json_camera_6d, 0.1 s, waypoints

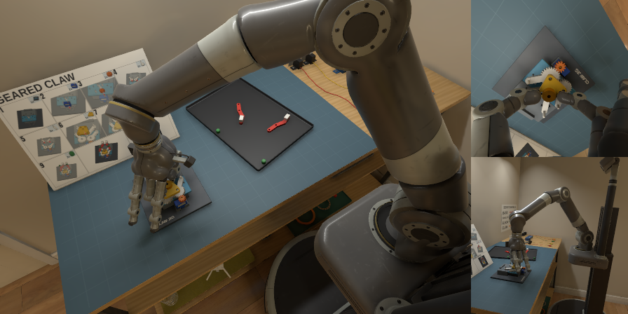R -189 79 709, 3 62 78, -31 75 -58, 27, tips 0 -27 157, 30 124 157, 0 24 160, -30 124 157. Base. Camera 1474, -4 -60 -80
{"arm": {"position": [-0.189, 0.079, 0.709], "rotation": [0.951, 0.226, -0.212, -0.308, 0.751, -0.584], "gripper": 0.027, "thumb": [0.000, -0.027, 0.157], "index": [0.030, 0.124, 0.157], "middle": [0.000, 0.024, 0.160], "ring": [-0.030, 0.124, 0.157]}, "base": [0.000, 0.000, 0.000]}

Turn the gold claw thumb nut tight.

{"arm": {"position": [-0.189, 0.079, 0.709], "rotation": [0.952, -0.265, 0.153, 0.302, 0.738, -0.604], "gripper": 0.018, "thumb": [0.000, -0.022, 0.157], "index": [0.030, 0.124, 0.158], "middle": [0.000, 0.019, 0.160], "ring": [-0.030, 0.124, 0.157]}, "base": [0.000, 0.000, 0.000]}
